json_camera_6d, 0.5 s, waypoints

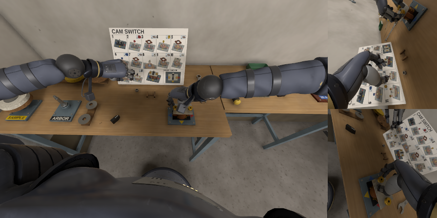R 55 -8 541, 1 56 83, -68 -60 42, 28, tips 14 25 124, 24 68 125, 6 69 125, -10 40 62, -22 40 56. L -183 -149 559, 4 -2 100, -97 23 4, 29, tips 15 -24 125, 24 -68 125, 7 -69 125, -10 -40 66, -21 -39 59. Head 14 56. Camera 1393, 0 -56 -83
{"right": {"position": [0.055, -0.008, 0.541], "rotation": [-0.732, 0.567, -0.377, -0.681, -0.603, 0.416], "gripper": 0.028, "thumb": [0.014, 0.025, 0.124], "index": [0.024, 0.068, 0.125], "middle": [0.006, 0.069, 0.125], "ring": [-0.010, 0.040, 0.062], "little": [-0.022, 0.040, 0.056]}, "left": {"position": [-0.183, -0.149, 0.559], "rotation": [0.234, 0.972, 0.009, -0.972, 0.233, 0.040], "gripper": 0.029, "thumb": [0.015, -0.024, 0.125], "index": [0.024, -0.068, 0.125], "middle": [0.007, -0.069, 0.125], "ring": [-0.010, -0.040, 0.066], "little": [-0.021, -0.039, 0.059]}, "head": [0.242, 0.978]}

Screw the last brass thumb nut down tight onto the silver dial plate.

{"right": {"position": [0.056, -0.010, 0.542], "rotation": [-0.298, 0.793, -0.531, -0.955, -0.245, 0.170], "gripper": 0.029, "thumb": [0.015, 0.025, 0.124], "index": [0.024, 0.069, 0.125], "middle": [0.007, 0.069, 0.125], "ring": [-0.010, 0.040, 0.065], "little": [-0.022, 0.040, 0.058]}, "left": {"position": [-0.184, -0.149, 0.560], "rotation": [0.234, 0.972, 0.009, -0.972, 0.233, 0.041], "gripper": 0.029, "thumb": [0.015, -0.024, 0.125], "index": [0.023, -0.069, 0.126], "middle": [0.007, -0.069, 0.126], "ring": [-0.010, -0.040, 0.066], "little": [-0.021, -0.039, 0.059]}, "head": [0.240, 0.978]}
